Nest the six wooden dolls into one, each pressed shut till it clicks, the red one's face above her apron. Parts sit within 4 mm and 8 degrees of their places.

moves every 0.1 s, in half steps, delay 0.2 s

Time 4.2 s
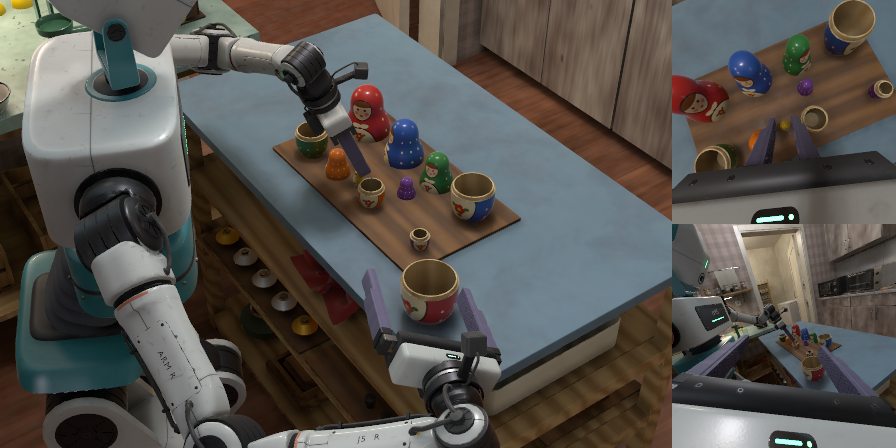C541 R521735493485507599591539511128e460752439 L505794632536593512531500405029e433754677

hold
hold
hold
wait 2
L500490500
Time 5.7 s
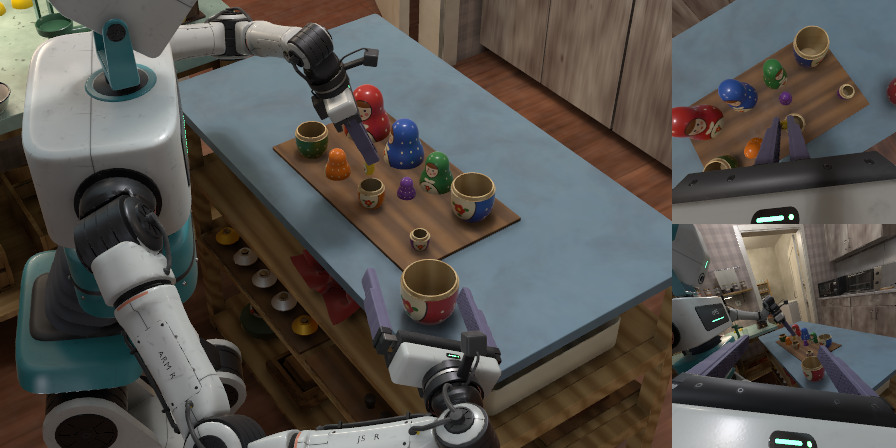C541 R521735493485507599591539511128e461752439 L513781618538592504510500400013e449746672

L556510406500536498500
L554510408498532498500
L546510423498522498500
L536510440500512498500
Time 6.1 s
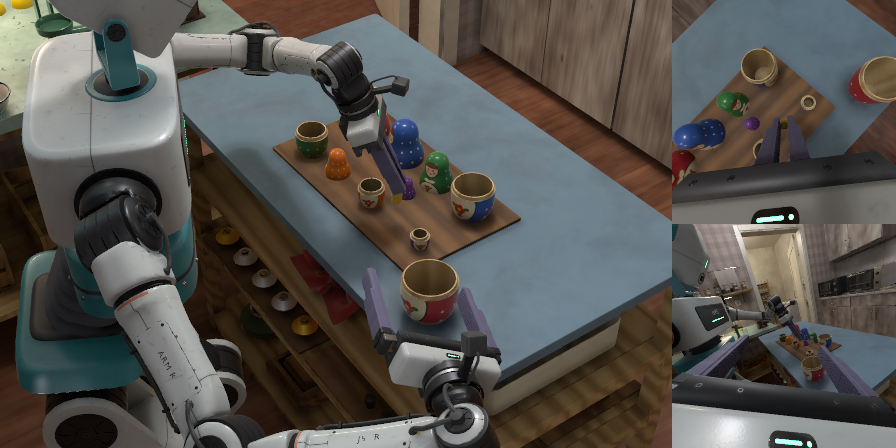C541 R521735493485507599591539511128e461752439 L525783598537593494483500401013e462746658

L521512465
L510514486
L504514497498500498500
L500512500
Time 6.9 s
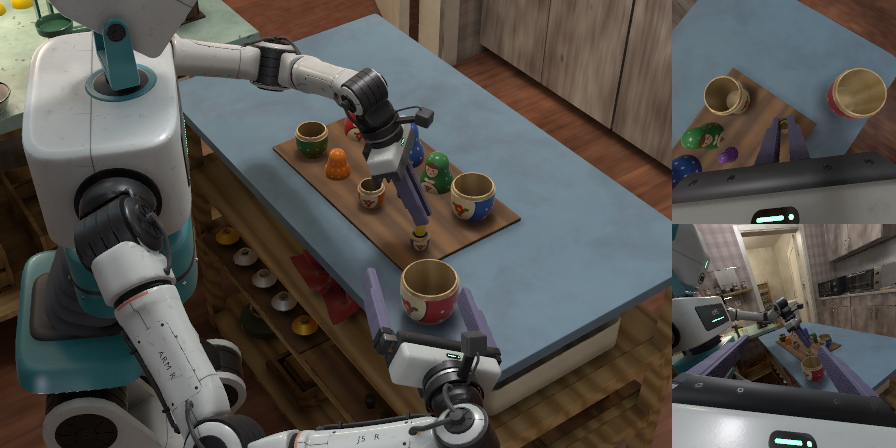C541 R521735493485507599591539511128e461752439 L531787586537592490476500403013e465747652

L500520500
L500526498
L500526500502500500500
L500520500
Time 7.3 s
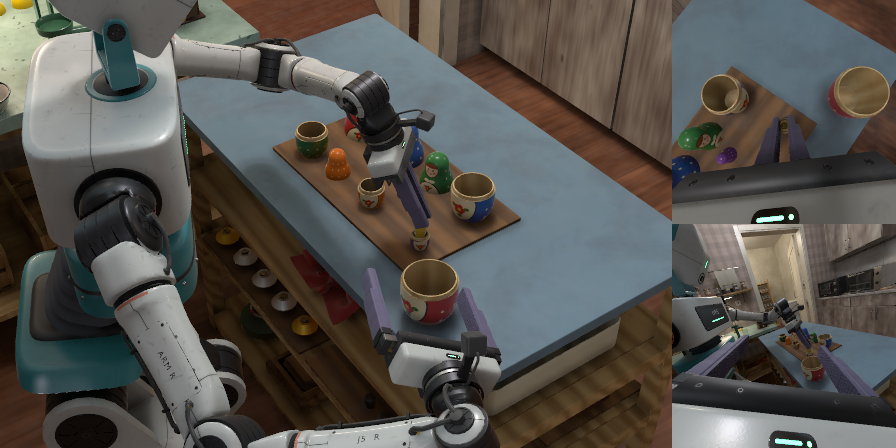C541 R521735493485507599591539511128e461752439 L531790586536593490475500403013e465749651

L500514500500500500519
hold
hold
hold
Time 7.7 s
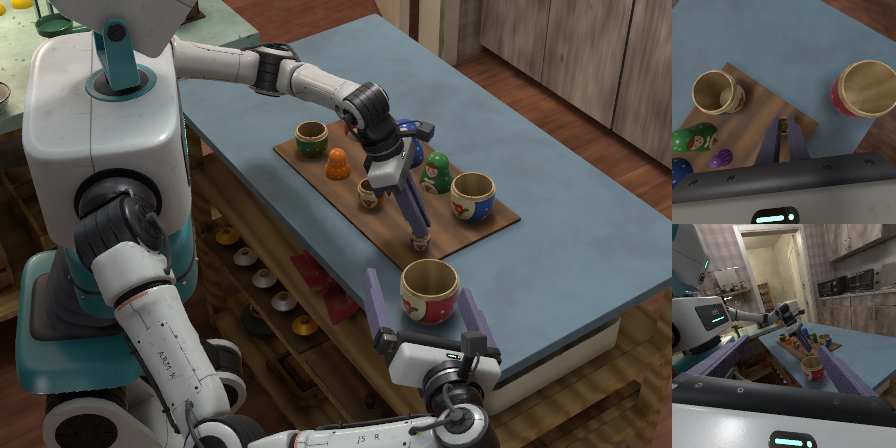C541 R521735493485507599591539511128e461752439 L531794586536593491475500403019e464750651

hold
hold
L500486500
L499470506
L497466525500496500503
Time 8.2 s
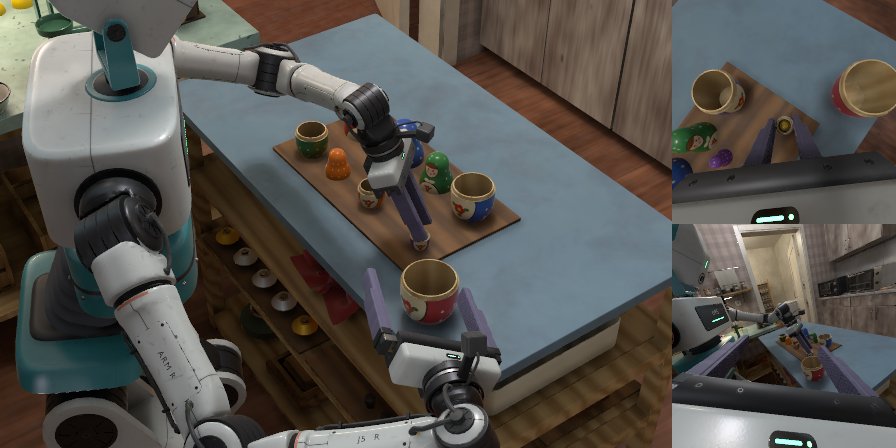C541 R521735493485507599591539511128e461752439 L531794586536593491476500403032e464750651

L493474551500492500508
L489486578500484500500
L485496597500476500509
L486504605500472498500
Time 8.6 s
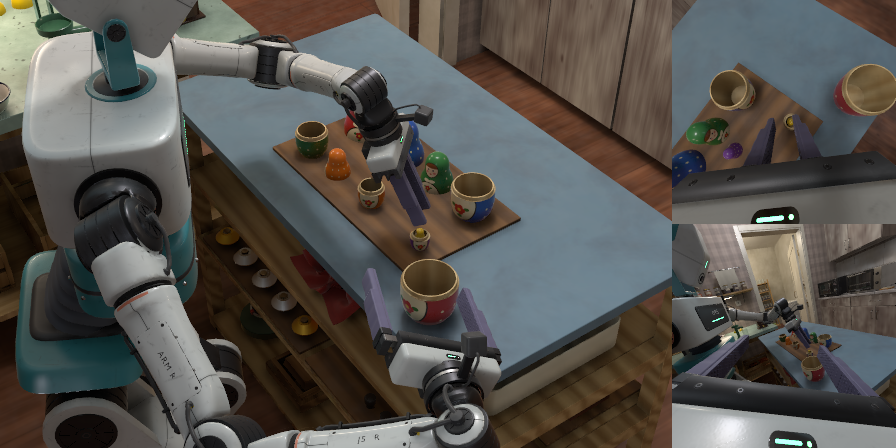C541 R521735492485507599591539511128e461752439 L530787594537593493480500402040e461747658

L486508601500474498500
L488508586500480500500
L489510566500488500500
L493514539
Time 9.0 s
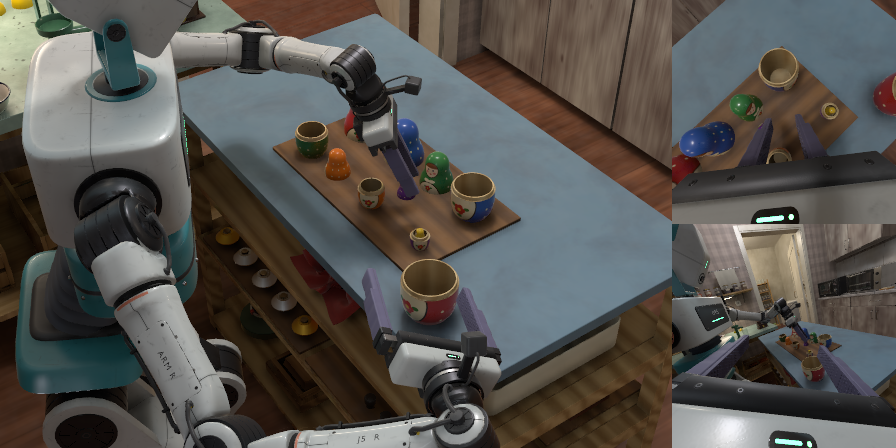C541 R521735493485507599591539511128e460752439 L527788617539592500499500400042e450747670

L498514516
L501512504
L500510500
L500506500
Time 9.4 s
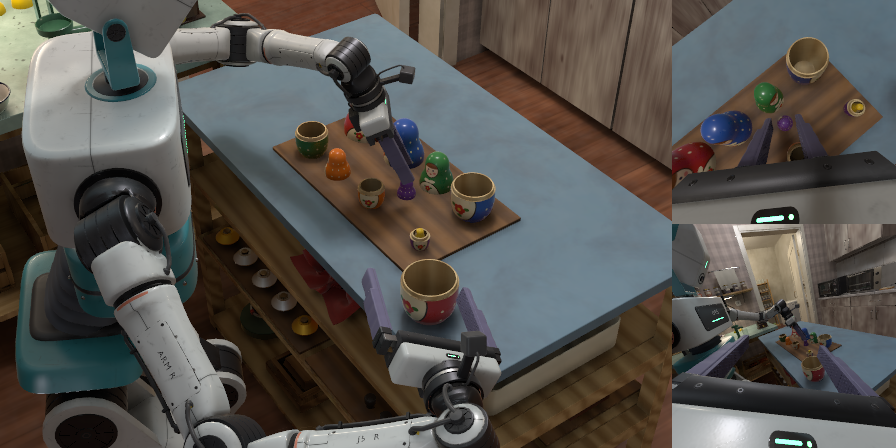C541 R521735493485507599591539511128e460752439 L526791624539592501503500400042e447747673

hold
hold
L500510498
L500520498500498500500
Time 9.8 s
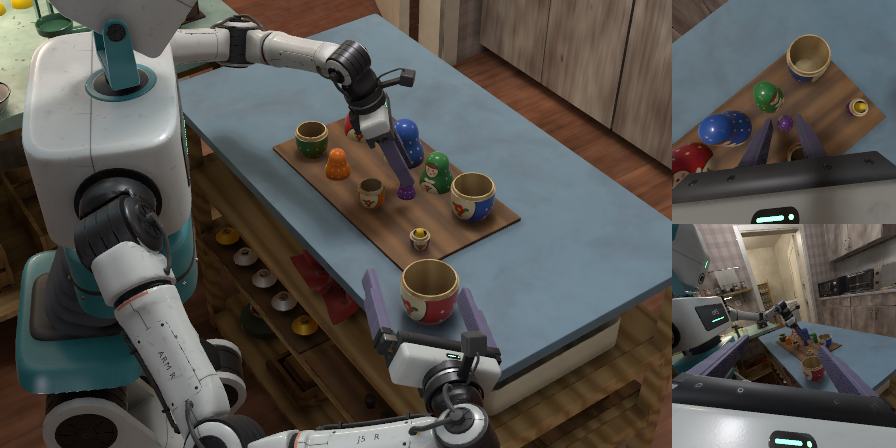C541 R521735493485507599591539511128e461752439 L526792624539592501503500400042e447747673

L500522500
L500520500500500500470
L500516500
L502512500
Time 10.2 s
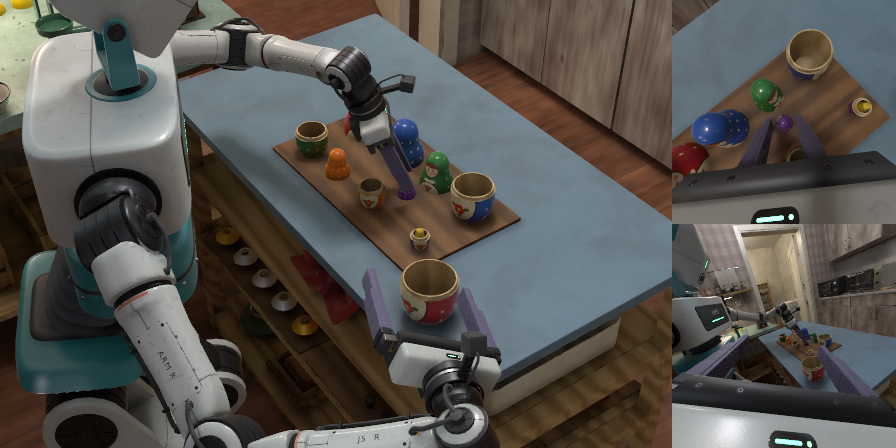C541 R521735493485507599591539511128e461752439 L526796624539592501504500400042e446749673

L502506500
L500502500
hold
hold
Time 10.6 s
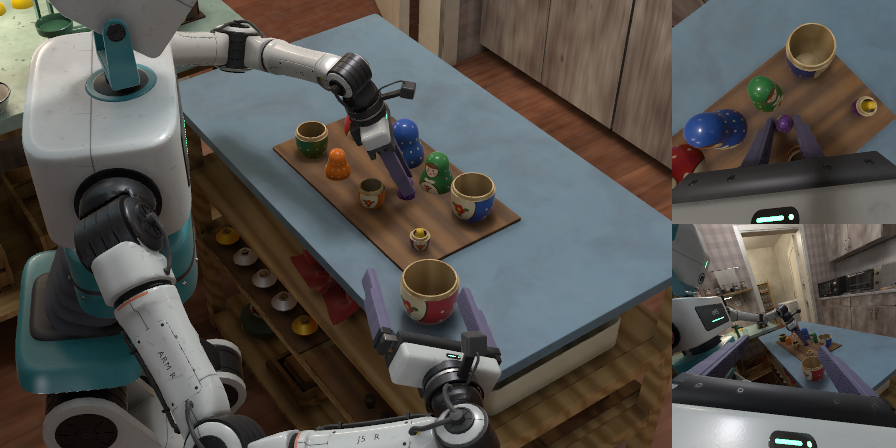C541 R521735493485507599591539511128e461752439 L527798624539592501503500400024e446750672

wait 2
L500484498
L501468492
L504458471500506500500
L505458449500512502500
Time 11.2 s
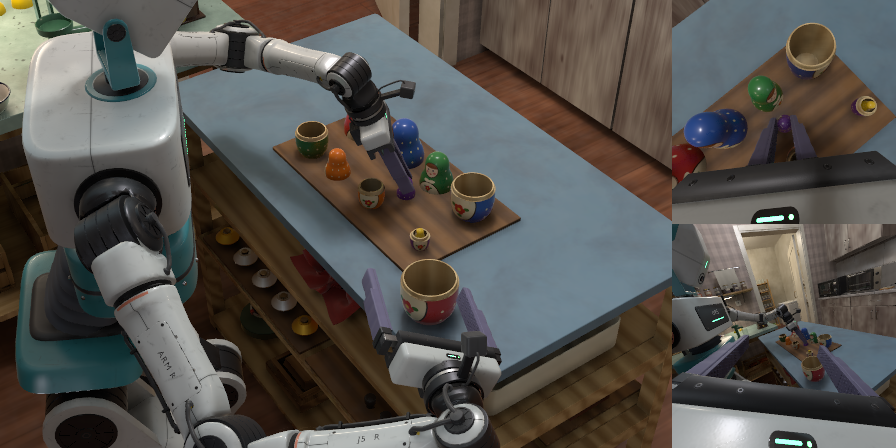C541 R521735493485507599591539511128e461752439 L526795624539592501503500400024e447749672

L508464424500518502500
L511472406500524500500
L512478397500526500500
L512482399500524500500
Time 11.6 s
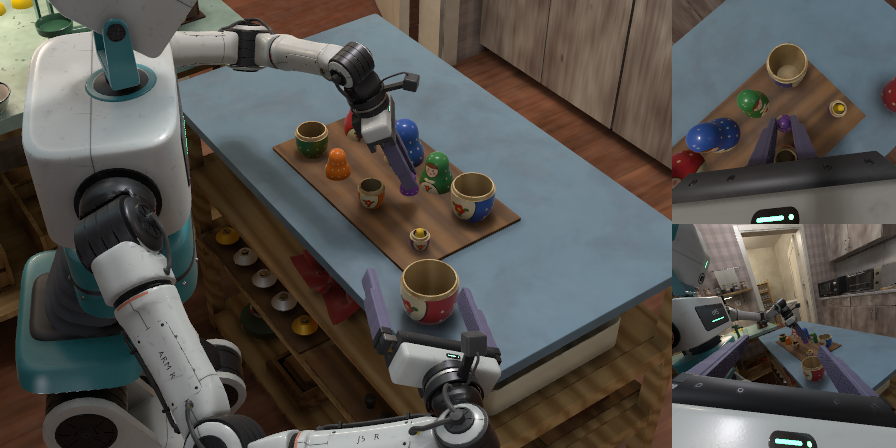C541 R521735493485507599591539511128e461752439 L528787610538592497493500400025e456747665

L510488414500518498500
L507494434498510498500
L505504461
L502510484
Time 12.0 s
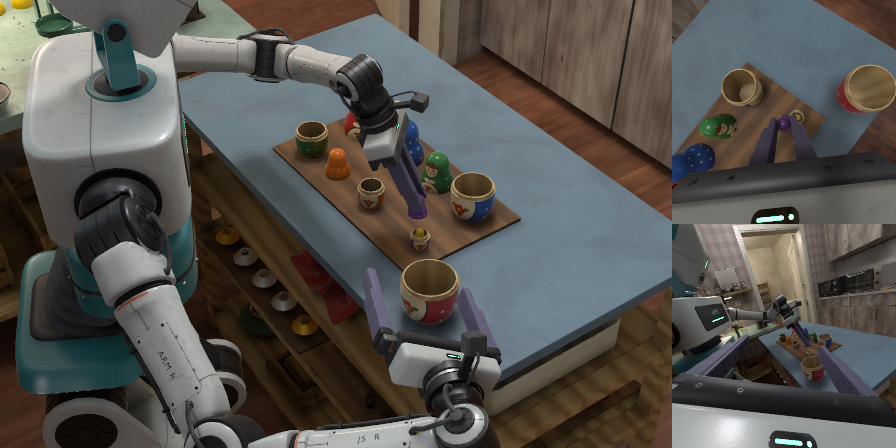C541 R521735492485507599591539511128e461752439 L530784590537592492477501403024e465746654

L499512496
L500510500500502500500
L500506500
hold
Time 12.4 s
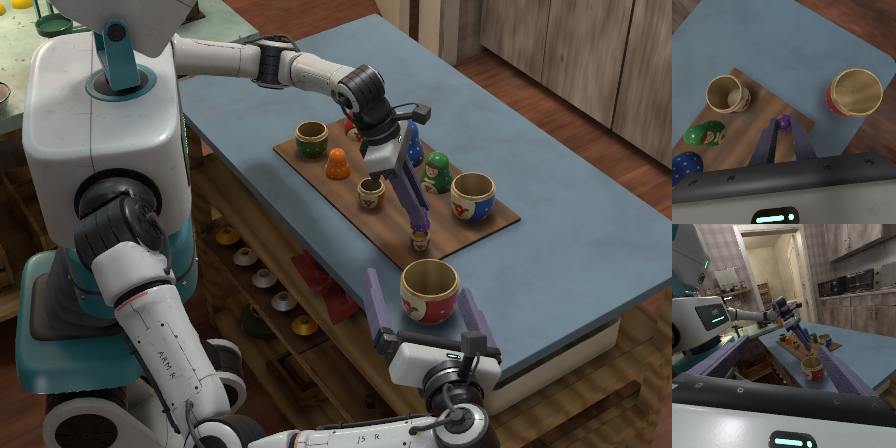C541 R521735493485507599591539511128e461752439 L530786586538592490476500403024e465747652

hold
L500512500500500502500
L500524502
L500526502
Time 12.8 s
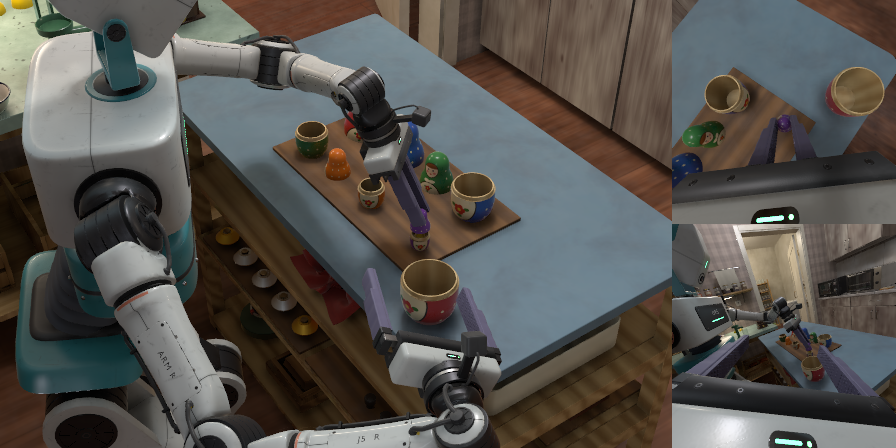C541 R521735493485507599591539511128e461752439 L530786586537592490476500403024e465747652

L500520502
L500516500
L500516500
L500518500
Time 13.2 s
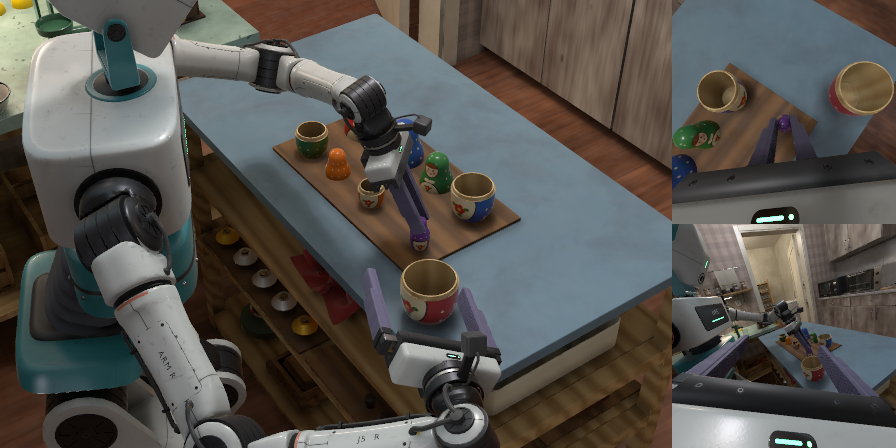C541 R521735493485507599591539511128e461752439 L530791587537592490476500403024e464749652

hold
hold
L498494502
L497470505501498504500
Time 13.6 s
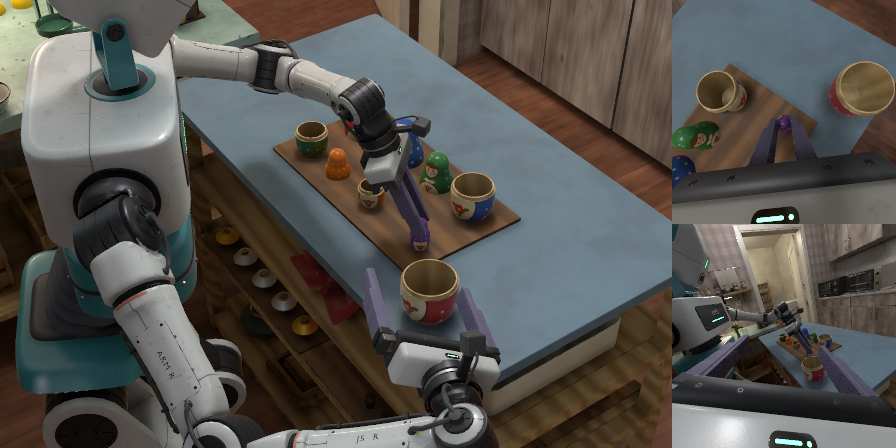C541 R521735493485507599591539511128e460752439 L531791586538592490476500403024e464749652

L493450511500496502500
L485446522500494500500
L473458538500488500500
L465466553500484500500
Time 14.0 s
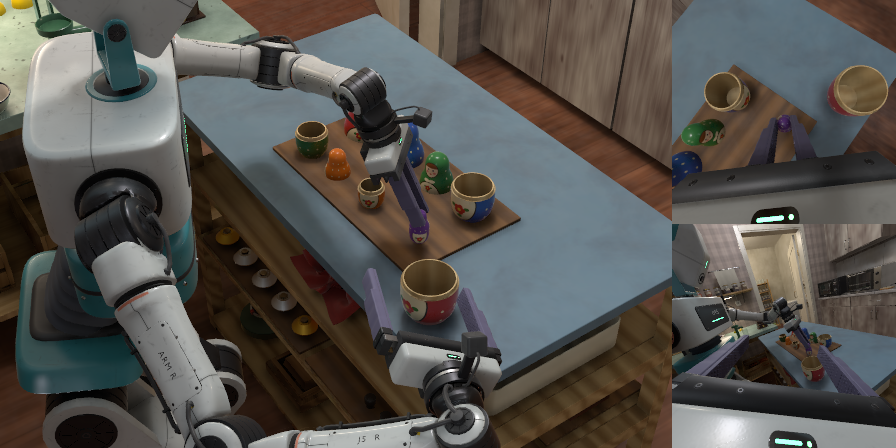C541 R521735492485507599591539511128e461752439 L529784588536593491478500403024e465745654

L457478567500480502500
L450486576500478502500
L448492578502478502500e452482563
L450496576502480502500e448478562
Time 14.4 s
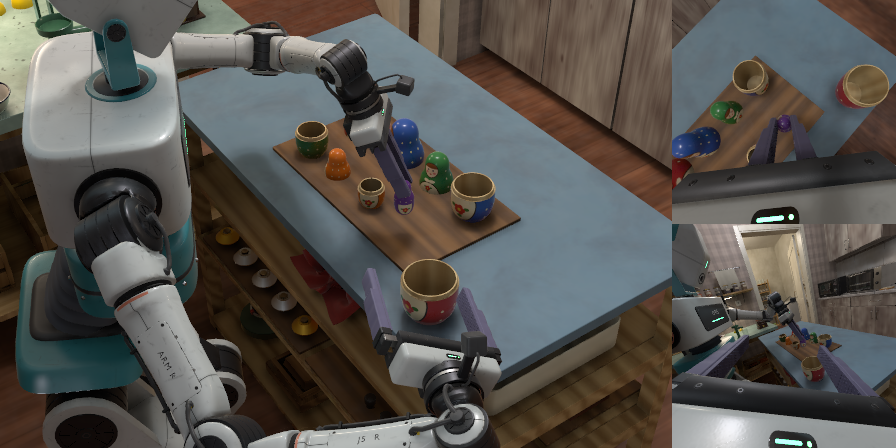C541 R521735492485507599591539511128e461752439 L521778601538593496491499400024e458744664

L458500562500486502500
L468504545
L483508525
L495512509
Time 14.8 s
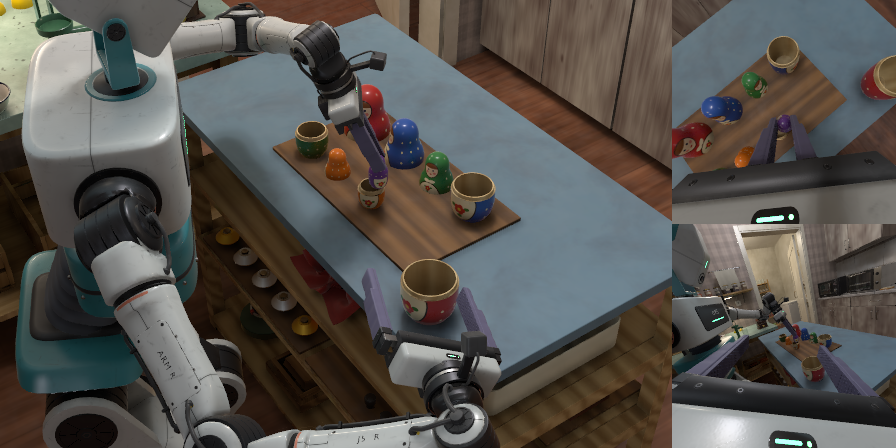C541 R521735493485507599591539511128e460752439 L510777617538593501503500400024e447741676

L500512502
L500510500
hold
hold
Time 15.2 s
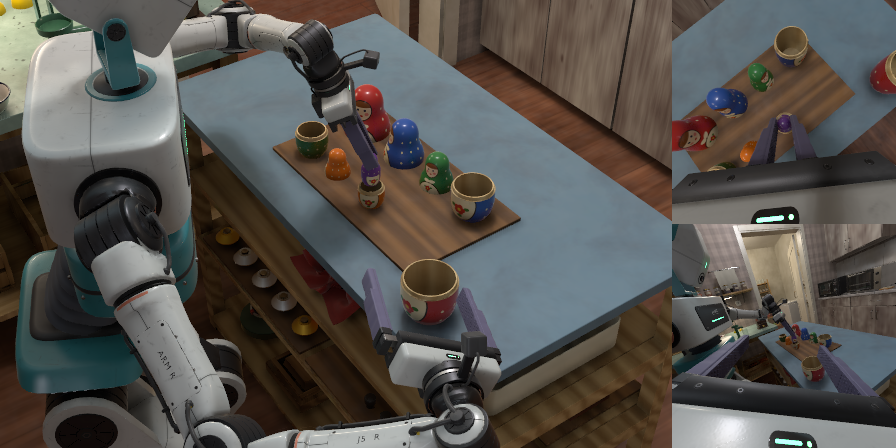C541 R521735493485507599591539511128e460752439 L510779618537593501503500400024e446742676

hold
L500514500
L502528500500500498500
L502540500
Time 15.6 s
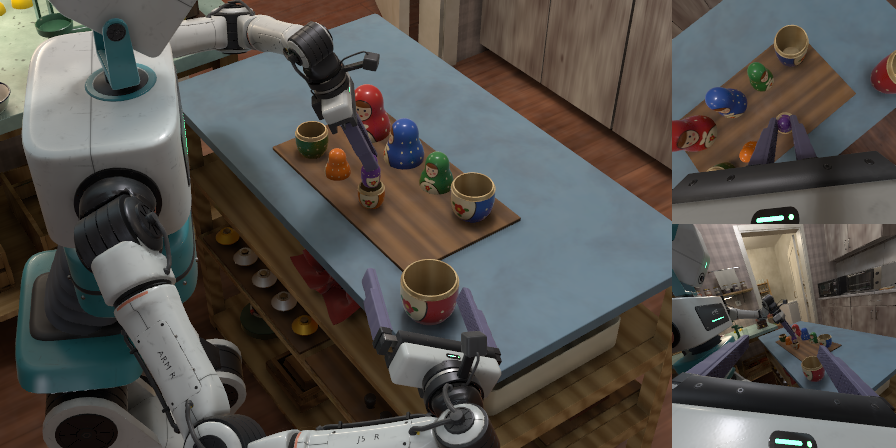C541 R521735493485507599591539511128e460752439 L510780618537593501503500400024e445742677

L500542500
L500534502
L500520502502498498518
L498510500
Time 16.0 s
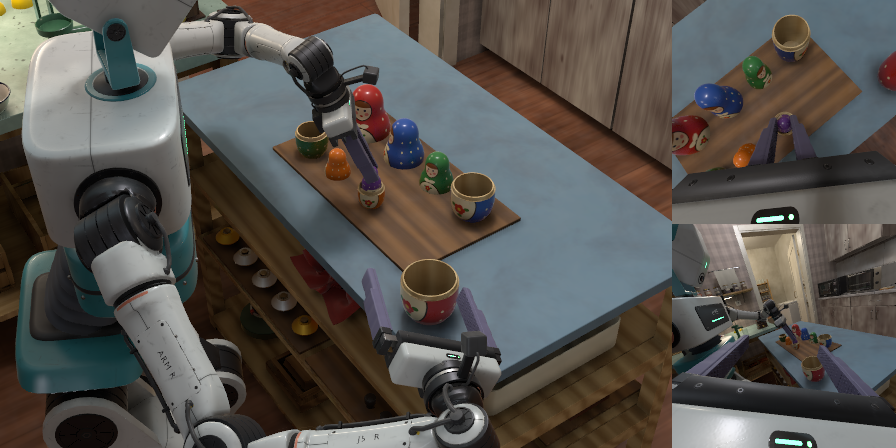C541 R521735493485507599591539511128e460752439 L510788618538593501503500400024e442746677

L498502498500500500500
L500500500
hold
hold
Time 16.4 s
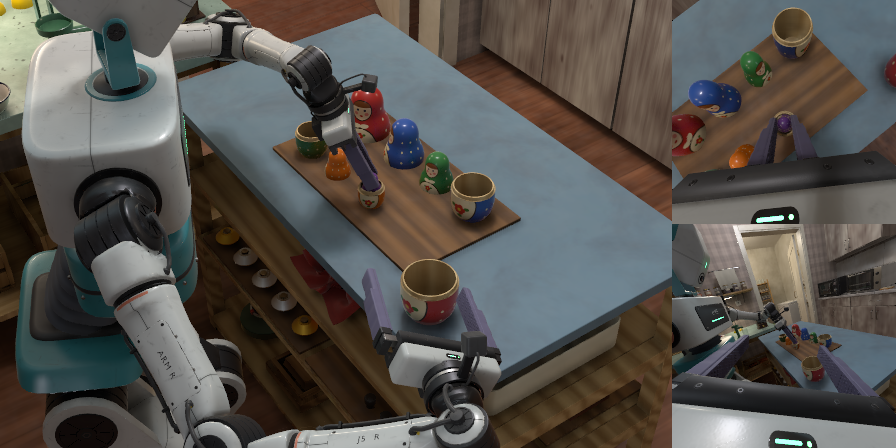C541 R521735493485507599591539511128e460752439 L510790618539592502503500400042e442746677

hold
hold
L500484500
L498466502500500500503
L488460516500492502500
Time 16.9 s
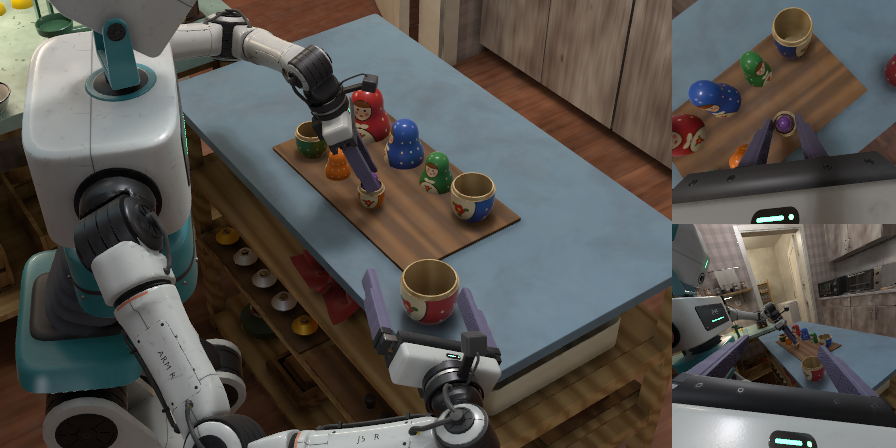C541 R521735493485507599591539511128e460752439 L510789618538592502503500400042e442746677

L476464534499484504508
L468480549499474504500
L462496558499466506511
L458508560499464508500
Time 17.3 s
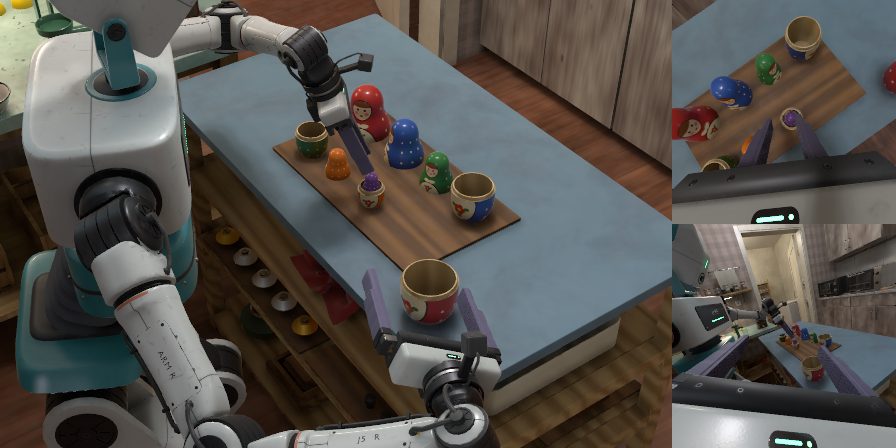C541 R521735493485507599591539511128e460752439 L504782627535593506519500402053e440742680

L460512560499466506500
L461514556499472506500
L466514549499480504500
L480516531500488502500
